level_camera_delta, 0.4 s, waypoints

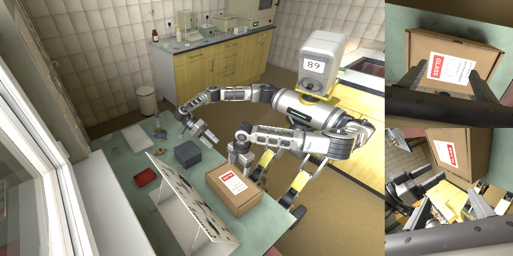R 72 643 674, 71 50 -50, -28 85 45, 70. L 173 688 556, -1 100 -1, 54 0 -84, 81. Base. Camera 831, -3 63 78, 100 4 0

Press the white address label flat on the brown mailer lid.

R500500500 L555458518500500500529 B500500500
